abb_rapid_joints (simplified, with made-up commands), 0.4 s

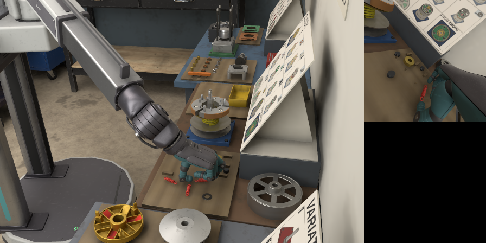R joints 54 73 302 40 -56 -76, 604 -587 13, 5 0 -100, 100 5 5, 28, tips 15 15 107, 16 81 107, 6 36 87, -9 31 78, -18 32 70. Torso joints 702. Base. Camera 573 -1400 660, -2 87 -50, 100 0 -4
MoveAbsJ [54.3,72.6,301.9,40.2,-55.7,-75.6], v10, fine, tool0;
g_MoveTo 28.3;
Set_thumb [15.5,15.2,107.4];
Set_index [15.6,81.0,107.4];
Set_middle [6.0,36.1,87.1];
Set_ring [-8.7,31.3,78.2];
Set_little [-18.5,32.0,70.4];
Set_torso [702.2];
Set_base [0.0,0.0,0.0];

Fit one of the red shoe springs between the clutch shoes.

MoveAbsJ [54.3,72.3,303.5,40.3,-55.4,-75.9], v20, fine, tool0;
g_MoveTo 27.9;
Set_thumb [16.0,16.2,106.8];
Set_index [16.1,80.0,106.4];
Set_middle [5.9,36.0,87.1];
Set_ring [-9.5,31.2,77.6];
Set_little [-18.2,32.2,70.7];
